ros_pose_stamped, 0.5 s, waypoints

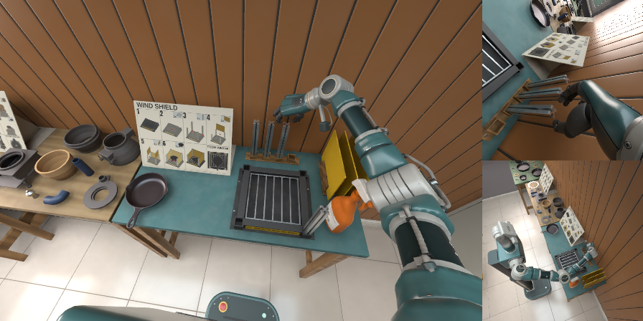R 733 -69 1054, 44 1 -90, -3 100 -1, 38, tips 15 21 124, 23 73 125, 7 73 125, -10 40 65, -21 39 59. Base. Camera 129 9 1560, 60 10 -79, 17 -99 0
pose: {position: {x: 0.7329, y: -0.0690, z: 1.0541}, orientation: {x: -0.016, y: 0.974, z: -0.001, w: 0.225}}
gripper: {position: 0.0376}
thumb: {thumb_x: 0.0145, thumb_y: 0.0207, thumb_z: 0.1240}
index: {index_x: 0.0233, index_y: 0.0733, index_z: 0.1253}
middle: {middle_x: 0.0066, middle_y: 0.0733, middle_z: 0.1254}
ring: {ring_x: -0.0097, ring_y: 0.0397, ring_z: 0.0655}
little: {little_x: -0.0214, little_y: 0.0391, little_z: 0.0593}
base: {forward: 0.0000, left: 0.0000, turn_left: 0.000}

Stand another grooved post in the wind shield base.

pose: {position: {x: 0.7328, y: -0.0708, z: 1.0260}, orientation: {x: -0.016, y: 0.974, z: 0.000, w: 0.227}}
thumb: {thumb_x: 0.0146, thumb_y: 0.0206, thumb_z: 0.1240}
little: {little_x: -0.0210, little_y: 0.0384, little_z: 0.0586}
